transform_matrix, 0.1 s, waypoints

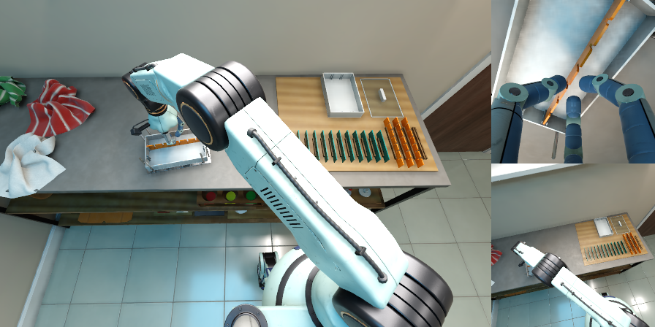R 461 462 67, -1 0 -100, 99 17 -1, 18, tips 0 -17 147, 14 8 146, -14 9 146. Base. Camera 31 210 739, 43 -1 -90, -1 -100 0
matrix: -0.166 0.986 -0.013 0.461 0.986 0.166 -0.004 0.462 -0.002 -0.013 -1.000 0.067; gripper: 0.018; thumb: 0.000 -0.017 0.147; index: 0.014 0.008 0.146; middle: -0.014 0.009 0.146
base: 0.000 0.000 0.000

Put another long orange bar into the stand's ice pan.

matrix: -0.160 0.987 -0.014 0.461 0.987 0.160 -0.014 0.415 -0.012 -0.016 -1.000 0.110; gripper: 0.017; thumb: 0.000 -0.018 0.146; index: 0.014 0.008 0.147; middle: -0.015 0.009 0.146
